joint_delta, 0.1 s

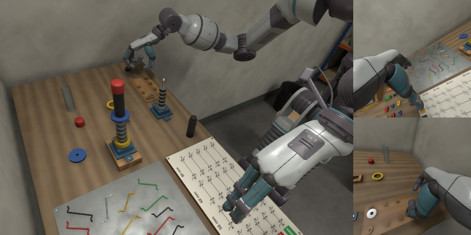R joints -6 32 36 118 40 -72 30, 473 -592 65, 20 26 -95, 80 -60 1, 19, tips 24 30 133, 26 85 135, 9 54 93. L joints 65 47 -49 132 41 -100 62, 584 143 256, 0 0 -100, -100 0 0, 119, tips 21 13 152, 30 -130 154, 6 -130 154. Torso joints 539. Base. Camera 874 216 644, -46 -56 -69, -83 55 11

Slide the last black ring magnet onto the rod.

R515481519460438515543501t500500500i500500500m500500500 B500500500
